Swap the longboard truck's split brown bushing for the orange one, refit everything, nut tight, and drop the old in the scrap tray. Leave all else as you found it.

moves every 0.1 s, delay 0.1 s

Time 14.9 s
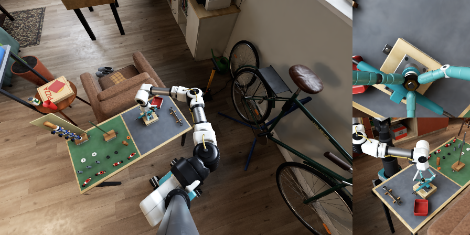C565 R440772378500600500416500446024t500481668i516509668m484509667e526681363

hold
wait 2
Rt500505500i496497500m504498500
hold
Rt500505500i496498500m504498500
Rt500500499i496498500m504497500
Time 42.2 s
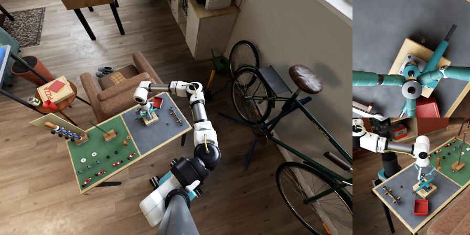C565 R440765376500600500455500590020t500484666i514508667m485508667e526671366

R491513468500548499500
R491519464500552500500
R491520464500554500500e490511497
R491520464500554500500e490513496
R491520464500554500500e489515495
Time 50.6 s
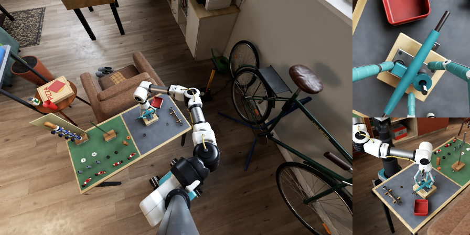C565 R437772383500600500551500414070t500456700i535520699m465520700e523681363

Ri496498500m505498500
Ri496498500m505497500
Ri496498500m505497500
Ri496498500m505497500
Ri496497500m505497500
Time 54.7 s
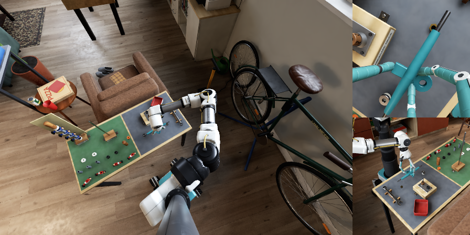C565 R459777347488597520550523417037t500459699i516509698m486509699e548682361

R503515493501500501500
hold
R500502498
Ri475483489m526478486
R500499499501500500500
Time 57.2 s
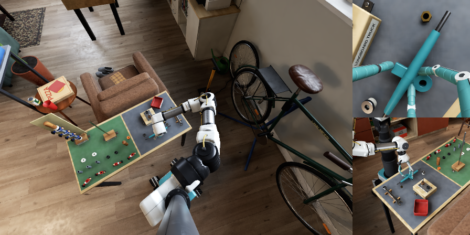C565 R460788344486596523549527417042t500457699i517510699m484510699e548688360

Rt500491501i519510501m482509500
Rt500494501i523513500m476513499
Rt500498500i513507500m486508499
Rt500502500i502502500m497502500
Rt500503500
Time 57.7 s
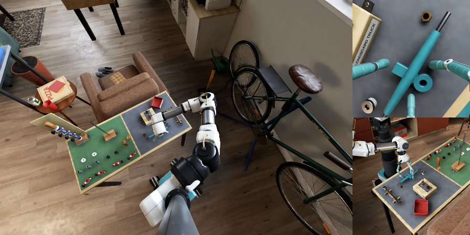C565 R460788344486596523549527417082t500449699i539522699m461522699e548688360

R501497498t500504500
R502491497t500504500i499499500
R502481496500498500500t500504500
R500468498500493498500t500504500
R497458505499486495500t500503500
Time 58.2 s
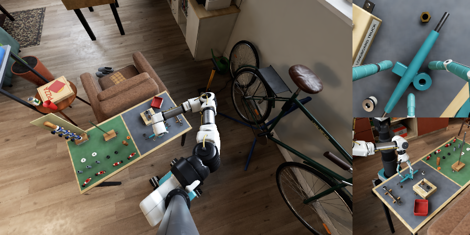C565 R461786344486596523549527417075t500454699i537521699m463521699e549687360

R488455519498473491500e496469510
R479458533496461487500e487466512
R473461543495453486500
R469463548493449486500
R468465551492448488500
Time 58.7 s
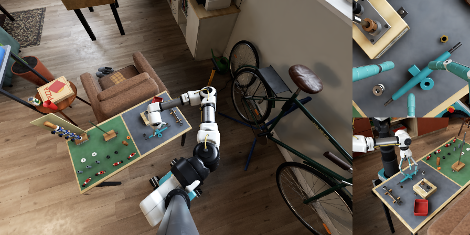C565 R456771351490598515579517441072t500457699i537521699m463521699e545676364

R466468552492451490500
R467477551493461493500
R470485546495472496500
R477494536497484498500
R483497526
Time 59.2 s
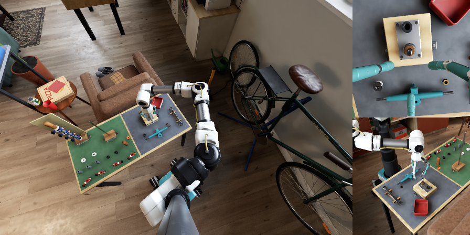C565 R445760370499600501600501495072t500457699i537521699m463521699e532670366

R490500515
R495500507501499500500
hold
hold
hold
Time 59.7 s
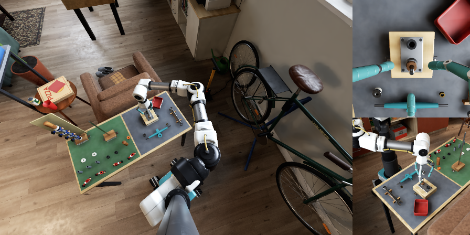C565 R440760377500600500600500502072t500457699i537521699m463521699e527671366

hold
R500504499t500505500i495497500m505498500
R500510499t500511500i490495500m510495500
R500515498t500512500i490494500m510494500
R500517498t500503500i496498500m504498500
R500518498t500511498i486492497m514492497
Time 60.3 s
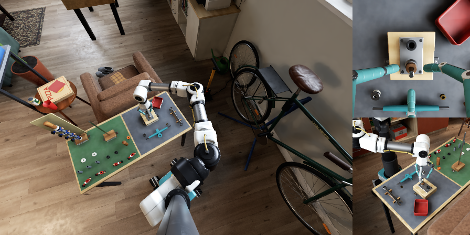C565 R440763378500600500600500502050t500469699i527516699m473516699e527672365

R500519498t500501500i499499500m501499500
R500519499t500510498i489494497m511494497
R500518499t500498501i505503502m496502502
R500517499
R500515498i506503502
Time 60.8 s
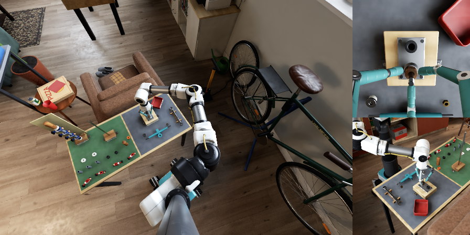C565 R440770378500600500600500502031t500476698i518511698m482511698e526675365

R500510498m498501500
R500505499
hold
hold
hold
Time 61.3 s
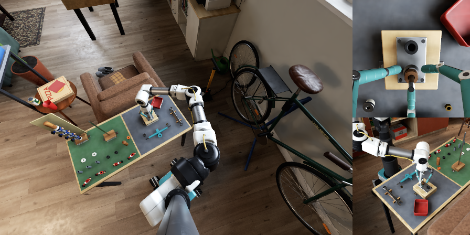C565 R440775378500600500600500502043t500472699i524514700m476514699e525677364

hold
Rt500505500i495497500m504498500
hold
Rt500505500i495497500m504498500
Rt500505500i495497500m504497500
Rt500505500i495497500m504497500
Rt500505500i495497500m504498500
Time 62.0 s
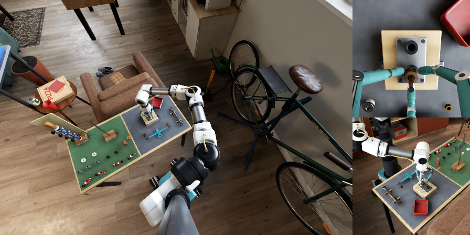C565 R440775378500600500600500502029t500479699i518510700m481511699e525678364

Rt500505500i495497500m504498500
Rt500499500i500500499m504498500
Rt500502500i497498499m501499500
Rt500509497i489493496m509495497
Rt500515495i482489493m515491494
Ri482490493m516491494
hold
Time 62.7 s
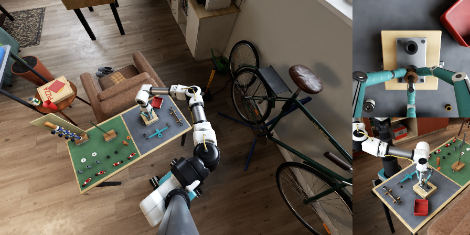C565 R440775378500600500600500502020t500484699i514508700m485508699e525677364

hold
R500495498
R500488498
R500480498
R500473498t500514495i480489492m517490493
R500470498t500516494i478488491m520489491
R500468498t500518494i476487490m522487490
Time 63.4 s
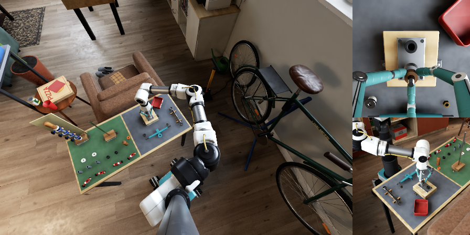C566 R441770377500600500600500502019t500484699i514508700m486508699e526676364

R500468498i476486490
R500468499
R506472500
R517481503
R532496507e529495501
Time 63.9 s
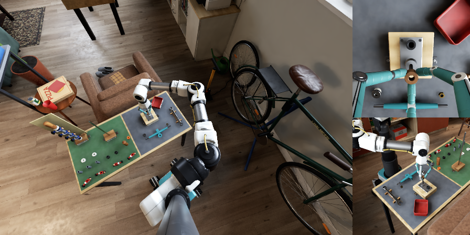C565 R441759378500600500600500502019t500485699i514508700m486508699e528671365

R545517511e538500499
R555530514t500512496i483490493m514491494e545506496
R560537514
R558539514
R551540511
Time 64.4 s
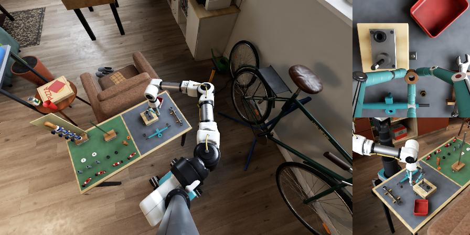C565 R457765382500600500600500502019t500484699i514508700m486509699e542671365

R539540509
R526537505
R515533503
R507528500
R503523500
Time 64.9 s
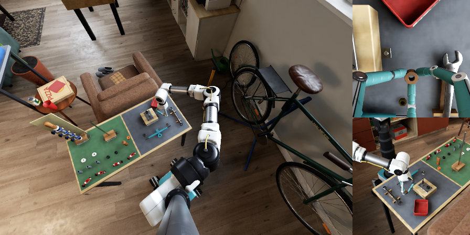C565 R472781386500600500600500502019t500484699i514508700m486509699e551676362

R501520499
R500514499
hold
hold
hold
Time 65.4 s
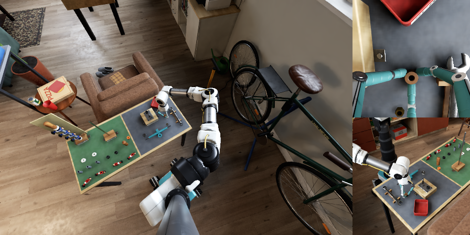C565 R473789386500600500600500502019t500484699i514508700m486509699e550679361

R500499498
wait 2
Rt500506498i491495497m507495497
Rt500499500i500500501m500500501
Ri501500500m499500500
Rt500499500i501501500m499501500
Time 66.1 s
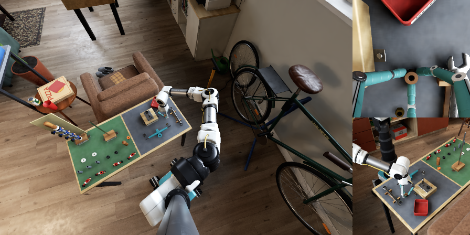C565 R473789386500600500600500502021t500483699i515508700m485509699e550680362

Rt500498500i501501499m499501499
Rt500498500i502501500m498501500
Rt500495500i505503500m495503500
Rt500495500i505503500m496502500
hold
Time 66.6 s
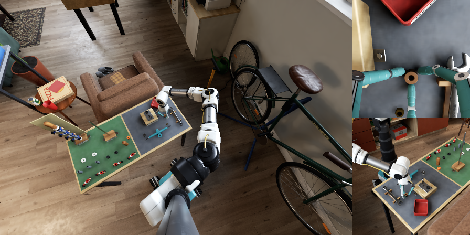C565 R473789386500600500600500502032t500478699i519511700m481512699e550680362

Rm499500500
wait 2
R500493499
R500485499
R498471497
R495458494500499500500
R486454483500497500500
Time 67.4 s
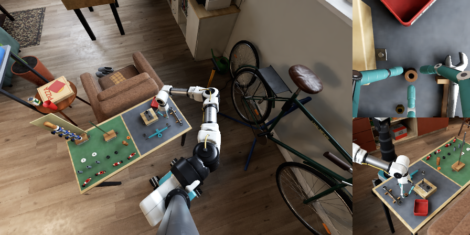C565 R473786386500600500600500502036t500476699i522512700m479512699e551678362

R474459468500496500500e492487505
R462471454500494500500e479493506
R454481445500493499500e466497507
R448488443500492499500
R445492444500493499500
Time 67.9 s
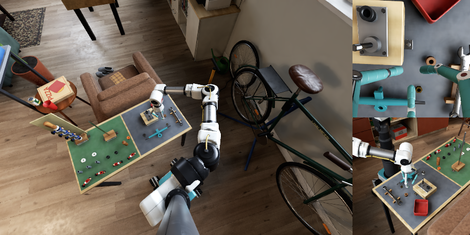C565 R462772374500600500600500508036t500476699i522512700m479512699e546673364

R441494448500493500500
R438497451500493500500
R434499456500494500500
R431501460500494500500
R430502463500495501500
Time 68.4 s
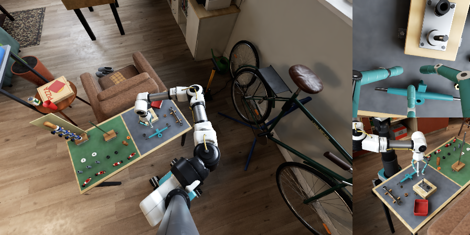C565 R439770355501600500599499517036t500476699i522512700m479512699e524676364

R429502465500495501500
R429502466500495501500
R429502466500495501500
R435508468500495500500
R445516473
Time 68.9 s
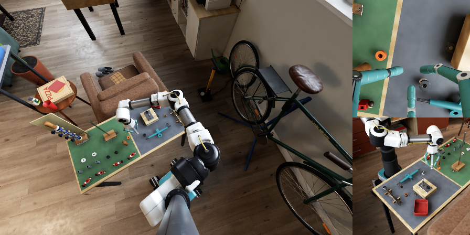C565 R412771342500600500597500524036t500476699i522512700m479512699e497680357

R461522480501497501500
R478524489
R491519494
R497512498
hold
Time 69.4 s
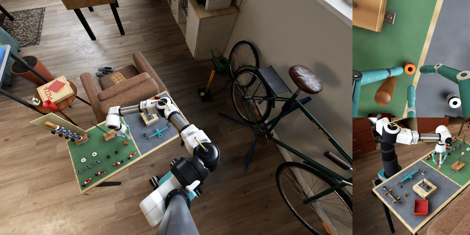C565 R397779335500600500596500528036t500476699i522512700m479512699e483684349

R500501499500500500500
hold
hold
hold
R499505498
R499511497
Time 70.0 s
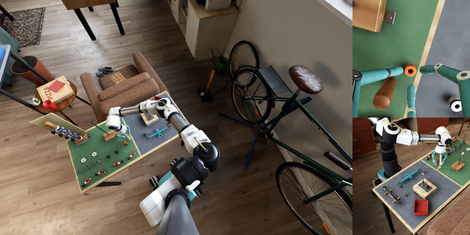C565 R397781335500600500596500528036t500476699i522512700m479512699e482685348

R499516497
R500517498
R500516499
R500514499
hold
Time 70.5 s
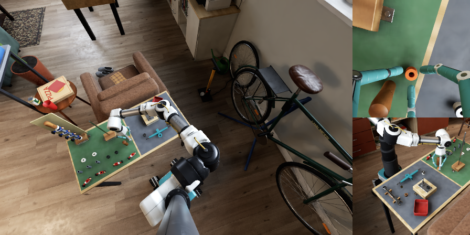C565 R397786334500600500596500528036t500476699i522512700m479512699e481688346

R500505499
hold
hold
hold
Rt500502500i497498499m502499500
Rt500504500i495497499m504498500
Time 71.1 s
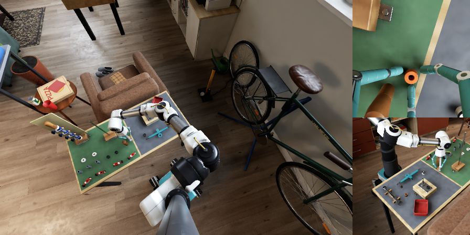C565 R397789335500600500596500528036t500476699i522512700m479512699e481689345

Rt500504500i495497500
Rt500504500i496498500m504498500
Rt500504500i496498500m504498500
Rt500504500i496498500m503498500
Rt500501500i499500500m500499500
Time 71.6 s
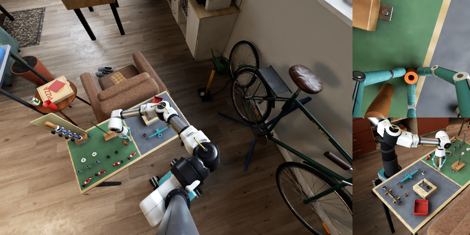C565 R397789335500600500596500528023t500482699i515509699m484509699e481689345

Rt500507497i490494496m510494496
Rt500515495i481488492m520489492
Rt500520493i475485489m526485489
R500499498
Rt500518493m525485489
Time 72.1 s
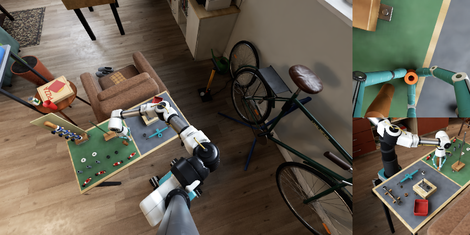C565 R397789335500600500596500528019t500484699i513508699m486509699e481689345

R500497498
R500490499t500515495i481490492m521487491
R500479500t500511497i484492494m517488493
R503463502500501500500
R508451507500502500500
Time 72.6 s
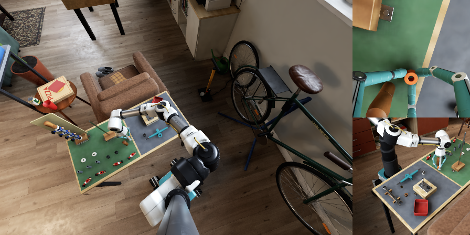C565 R397787334500600500596500528019t500484698i513507699m486509699e481688346

R520447518500504500500
R532451531500506500500
R544461542500509500500
R551470549500510499500t500513496m519491493
R554476552500511499500i484489493m520491492
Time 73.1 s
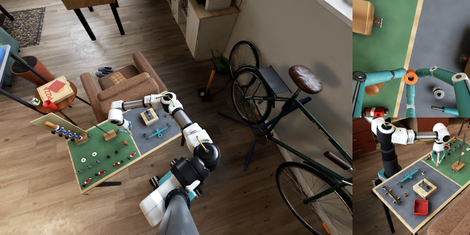C565 R405769343499600500597500522019t500484699i512508699m485507699e492679356

R555478553500511499500t500514495m521491492
R556480553500511499500i483488492m521490492
R555482552500510500500i482488492e556485515
R551487549500508500500t500514495m522489491
R546492544500506500500t500515495i481487491
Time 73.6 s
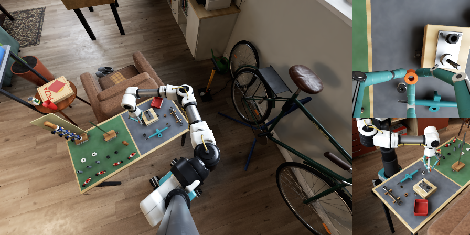C565 R426761363500600500600500508019t500484698i513508699m485508699e514673364

R536497533i480487491m523488491
R526501524500502499500m523488490
R515501513t500516495i479486491m524488490
hold
Ri478486490m525487490
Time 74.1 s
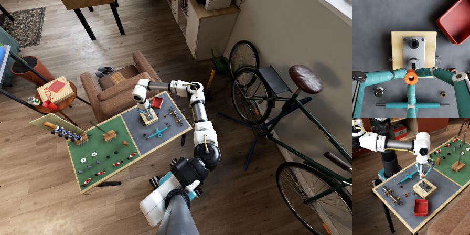C565 R439759376500600500600500502019t500484698i513508699m486508699e526671365

Rt500517494m525487489
Ri477485489
R500499499
hold
R500502499
R500504499
R500507499
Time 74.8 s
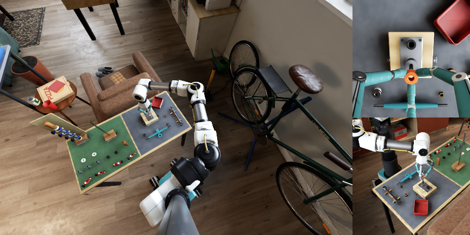C565 R440760377500600500600500502019t500484698i513508699m486508699e527671365

R500509499
R500512499
R499515499
R500519499
R500521498
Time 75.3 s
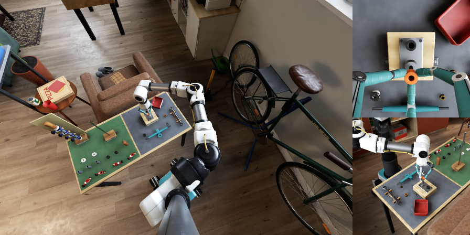C565 R440764378500600500600500502019t500484698i513508699m486508699e526673365

R500522498
R500522498
R500522498
R500520498
R500514499
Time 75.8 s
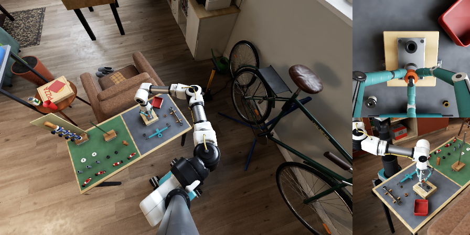C565 R440772378500600500600500502019t500484698i513508699m486508699e525676365

hold
hold
hold
R500499499
hold
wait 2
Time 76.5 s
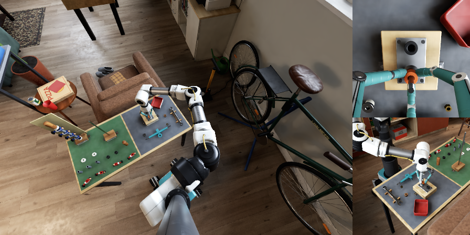C565 R440775378500600500600500502019t500484698i513508699m486508699e525678364

hold
R500499499
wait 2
Rt499516495i478486490
R500500499t500508498i489493496m512494496
R500501498t500499500i500500501m500500501
R500502498i501500500m499501500
Rt500499500i501500500m499501500
Rt500498499i501501499m499501499
Rt500497500i502502500m498501500
Rt500490501i510506500m492504500
Rt500485501i514508500m488507500
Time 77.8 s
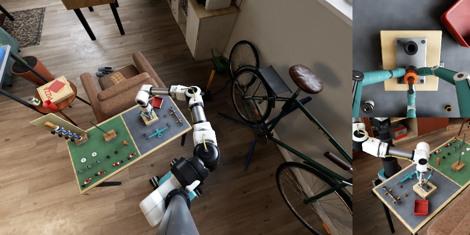C565 R440776378500600500600500502025t500481698i515509699m484510699e525678364

Rt500482500i516509500m485509500
Rt500483500i515508500m484509500
Rt500488500i512507500m487507500
hold
hold
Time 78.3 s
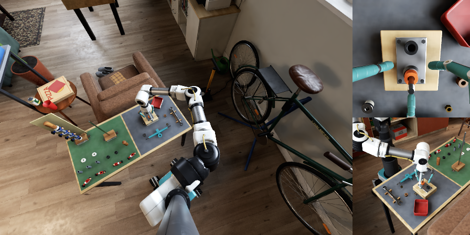C565 R440776378500600500600500502077t500455699i538522699m461522699e525678364

hold
R500493499
R500485499
R500474499
R500465499
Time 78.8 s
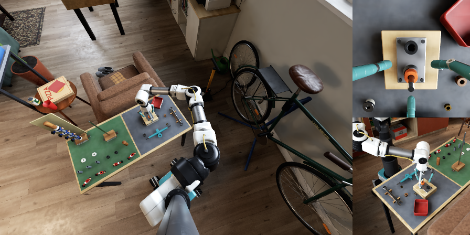C565 R440773378500600500600500502082t500453699i541524699m459524699e525678364

R500459498
R501456496
R508464484
R518477468500501500500
R528495453502509501500
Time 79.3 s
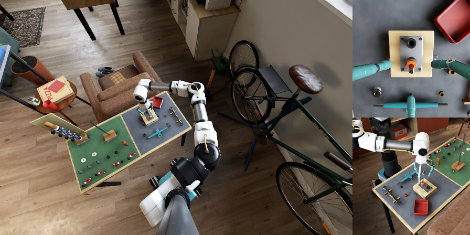C565 R442759376500600500600500502082t500453699i541524699m459524699e528671365

R533509445504522503500
R533520444506535506500
R531525447507544509500
R529527449507550511500
R528528451507552513500e527518492
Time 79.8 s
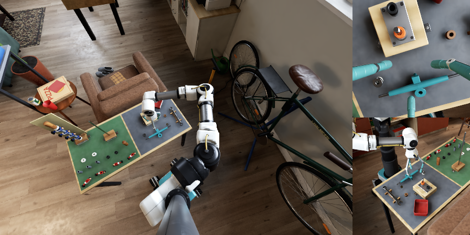C565 R453764357495600509594508466082t500453699i541524699m459524699e541673365

R526527455506550514500
R522526460505545514500
R516524470503535511500
R509522482501522507500
R503517492500511504500
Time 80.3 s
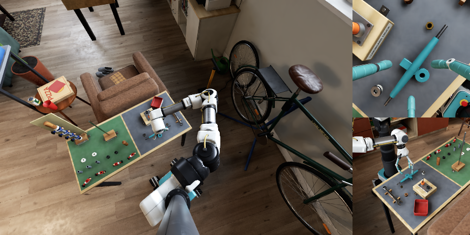C565 R461775342487597522555525421082t500453699i541524699m459524699e549681362

hold
hold
R500500499500501500500
hold
hold
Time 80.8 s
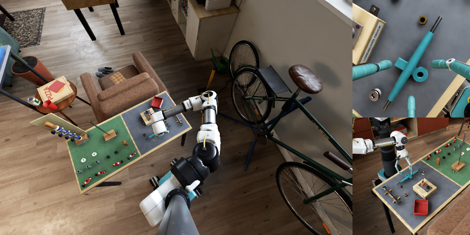C565 R462778342486596522550526417082t500453699i541524699m459524699e550684361

R500500499
R499506500
R498512502
R498517503
R497518503
R497516503
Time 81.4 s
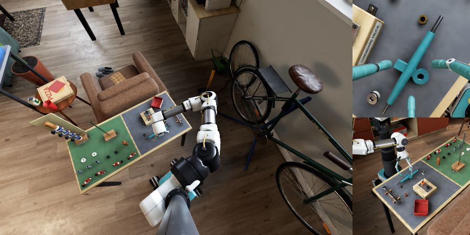C565 R461782342487597522549526417082t500453699i541524699m459524699e549686360

R498514503
R499510501
hold
hold
R499499499
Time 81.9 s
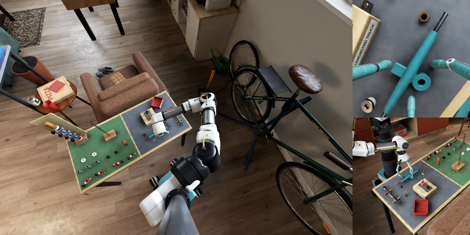C565 R461787344487597522549526417082t500453699i541524699m459524699e548688359

Re501496502
hold
hold
hold
Rt500503500i498498500m502499500
Rt500505500i496497500m504498500
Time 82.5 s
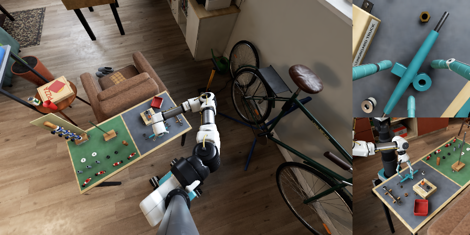C565 R461787344486596522549526417082t500453699i541524699m459524699e548687360

Rt500505500
Rt500505500i496498500m504498500
Rt500499500i496498500m504498500
Ri496498500m504498500
Ri496498500m504498500
